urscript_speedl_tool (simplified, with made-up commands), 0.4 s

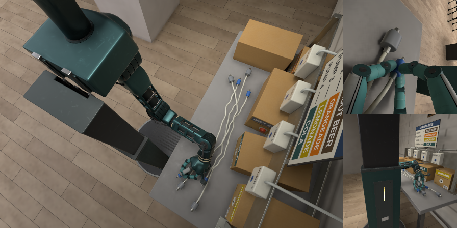R -55 995 32, -71 61 -35, -66 -39 64, 11, tips 0 -16 152, 6 3 148, -16 9 153. Base. Camera 1028, -11 94 33, 99 11 0

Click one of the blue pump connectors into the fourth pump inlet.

speedl(in_tool([0.039, 0.023, -0.035, 0.00, 0.00, 0.00]), a=5)
rq_move(242)
set_thumb([0.000, -0.026, 0.025])
set_index([0.027, 0.014, 0.034])
set_middle([-0.026, 0.015, 0.037])
set_base([0.000, 0.000, 0.000])
